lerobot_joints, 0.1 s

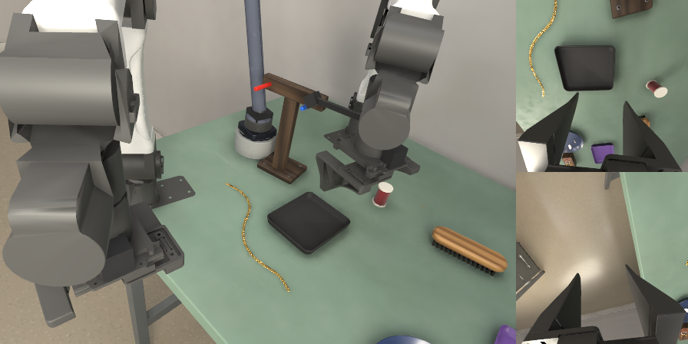R joints -24 1 104 74 89 -27, 271 -414 916, 1 1 -100, -5 100 1, 75. L joints 52 33 63 84 94 49, 276 -17 913, 5 5 -100, 6 100 5, 75. Camera 573 -445 1279, -62 50 -60, 55 82 12
{"right_j1.pos": -24.1, "right_j2.pos": 1.2, "right_j3.pos": 104.4, "right_j4.pos": 74.3, "right_j5.pos": 89.4, "right_j6.pos": -26.7, "right_grip.pos": 100, "left_j1.pos": 52.5, "left_j2.pos": 33.3, "left_j3.pos": 62.9, "left_j4.pos": 84.5, "left_j5.pos": 93.9, "left_j6.pos": 48.9, "left_grip.pos": 100}

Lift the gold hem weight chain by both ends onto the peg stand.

{"right_j1.pos": -23.7, "right_j2.pos": 0.6, "right_j3.pos": 104.9, "right_j4.pos": 74.2, "right_j5.pos": 89.4, "right_j6.pos": -26.3, "right_grip.pos": 97, "left_j1.pos": 52.5, "left_j2.pos": 33.5, "left_j3.pos": 62.5, "left_j4.pos": 84.6, "left_j5.pos": 93.9, "left_j6.pos": 48.9, "left_grip.pos": 97}
